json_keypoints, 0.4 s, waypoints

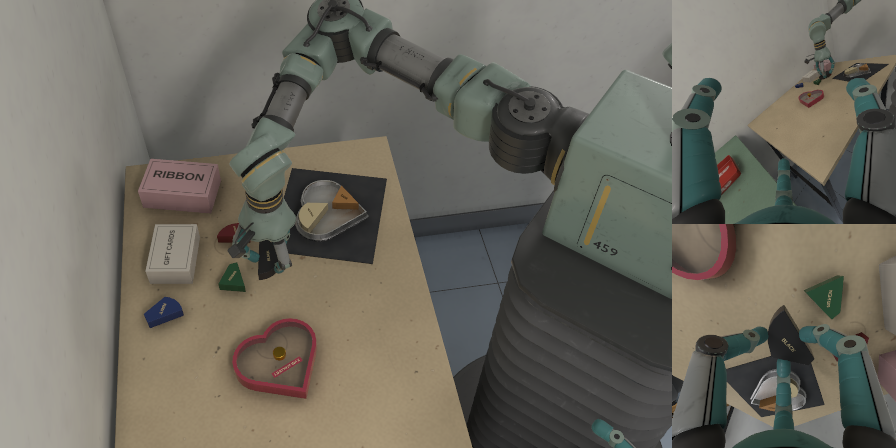R 271 -541 72, 1 -1 -100, -39 -92 1, 40, tips 0 -28 146, 25 14 146, -24 13 146. L 443 69 286, 6 -100 -7, -99 -6 12, 142, tips 0 82 147, 71 -41 147, -71 -41 147. Base. Camera 842 38 1139, -50 -38 -77, -59 81 -1
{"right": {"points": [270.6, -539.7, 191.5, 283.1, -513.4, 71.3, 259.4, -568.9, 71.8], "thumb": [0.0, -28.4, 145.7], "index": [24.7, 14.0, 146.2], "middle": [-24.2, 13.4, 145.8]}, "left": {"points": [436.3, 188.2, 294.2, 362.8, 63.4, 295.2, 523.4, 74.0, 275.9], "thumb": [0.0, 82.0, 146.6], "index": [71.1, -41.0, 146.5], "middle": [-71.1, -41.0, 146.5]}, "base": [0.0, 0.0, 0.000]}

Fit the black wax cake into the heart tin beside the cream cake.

{"right": {"points": [140.7, -528.7, 191.2, 158.3, -515.4, 71.1, 122.6, -543.4, 71.3], "thumb": [0.0, -22.3, 143.5], "index": [14.1, 8.5, 141.8], "middle": [-14.3, 10.0, 142.7]}, "left": {"points": [436.1, 188.1, 294.1, 362.7, 63.3, 295.2, 523.3, 74.0, 276.0]}, "base": [0.0, 0.1, 0.000]}
